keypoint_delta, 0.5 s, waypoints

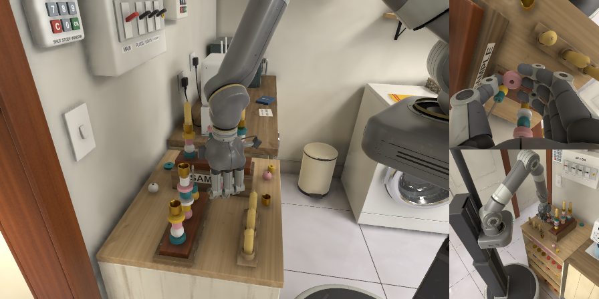R 1 471 619, -2 100 8, 32 8 -94, 37, tips 0 -56 176, 30 -3 167, 0 5 173, -30 -4 167. Base. Camera 564, 1 48 87, 100 -2 0

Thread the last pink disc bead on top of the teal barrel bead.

R461397527481504469520498504t500503501i500500500m500500501r500500500 B500500500
